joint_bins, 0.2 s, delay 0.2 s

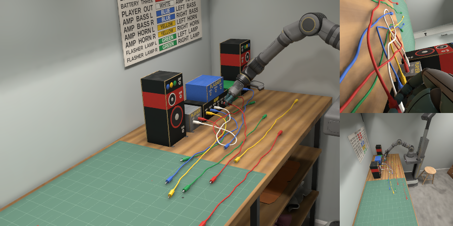R joints 15 57 8 78 -114 -49 24, 616 58 40, 48 15 -86, 0 98 17, 2, tips 14 28 90, 15 48 91, 6 37 53. Torso joints 546. Base. Camera -145 1584 664, 54 -77 -35, -83 -55 -7

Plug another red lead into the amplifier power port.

128 129 128 127 128 128 129 0 128 125 130 128 131 130 128 129 127 128 128 128 128
